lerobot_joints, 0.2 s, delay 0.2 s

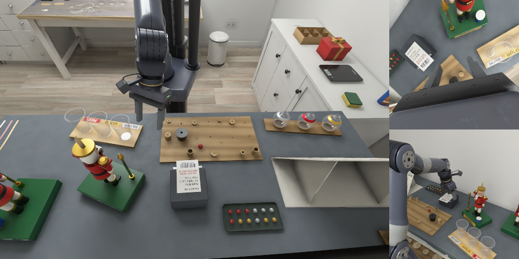R joints -25 22 87 -12 56 40, 508 162 213, 31 -6 -95, -17 -99 0, 63. Torso joints 511. Base. Camera 839 378 667, -59 -13 -79, -25 97 3
{"j1.pos": -24.5, "j2.pos": 22.2, "j3.pos": 87.1, "j4.pos": -12.3, "j5.pos": 56.2, "j6.pos": 39.8, "grip.pos": 57, "t1.pos": 511.4, "forward.pos": 0.0, "left.pos": 0.0, "turn_left.pos": 0.0}

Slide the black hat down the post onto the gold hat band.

{"j1.pos": -36.0, "j2.pos": 20.7, "j3.pos": 99.1, "j4.pos": -19.3, "j5.pos": 48.5, "j6.pos": 58.6, "grip.pos": 58, "t1.pos": 511.4, "forward.pos": 0.0, "left.pos": 0.0, "turn_left.pos": 0.0}
